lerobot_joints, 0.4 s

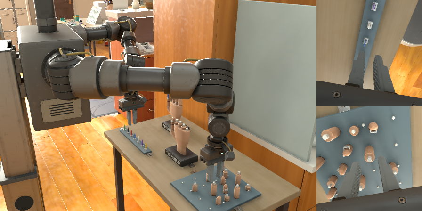R joints 95 37 -126 96 -56 1 50, 518 -325 90, 0 0 -100, -99 -14 0, 30. L joints 94 22 -124 126 -61 -14 107, 382 181 106, 0 0 -100, -99 -15 0, 15. Torso joints 791. Base. Camera -26 -1089 749, 36 85 -39, 92 -40 -1
{"right_j1.pos": 94.7, "right_j2.pos": 37.3, "right_j3.pos": -126.4, "right_j4.pos": 95.8, "right_j5.pos": -56.4, "right_j6.pos": 0.6, "right_j7.pos": 49.7, "right_grip.pos": 27, "left_j1.pos": 94.4, "left_j2.pos": 22.3, "left_j3.pos": -123.7, "left_j4.pos": 125.7, "left_j5.pos": -60.8, "left_j6.pos": -14.3, "left_j7.pos": 106.9, "left_grip.pos": 14, "t1.pos": 791.1, "forward.pos": 0.0, "left.pos": 0.0, "turn_left.pos": 0.0}

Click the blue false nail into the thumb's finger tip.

{"right_j1.pos": 94.7, "right_j2.pos": 37.2, "right_j3.pos": -126.4, "right_j4.pos": 95.9, "right_j5.pos": -56.5, "right_j6.pos": 0.6, "right_j7.pos": 49.8, "right_grip.pos": 27, "left_j1.pos": 87.7, "left_j2.pos": 21.3, "left_j3.pos": -124.9, "left_j4.pos": 118.0, "left_j5.pos": -58.4, "left_j6.pos": -17.6, "left_j7.pos": 99.8, "left_grip.pos": 14, "t1.pos": 791.2, "forward.pos": 0.1, "left.pos": 0.0, "turn_left.pos": 0.0}
